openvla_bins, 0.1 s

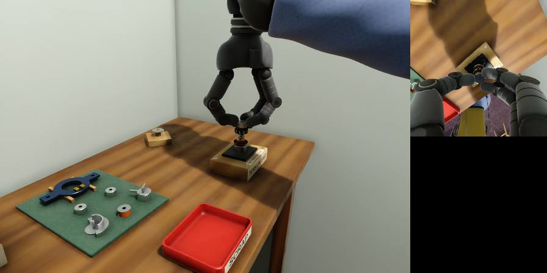R 75 -25 590, -1 93 37, 96 -10 26, 10, tips 0 -18 158, 15 14 160, -15 14 160. Base. Camera 289, 1 -93 -37

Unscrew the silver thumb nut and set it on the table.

128 128 128 127 86 112 0 128 129 128 128 127 128 128 128 128 128 128 128
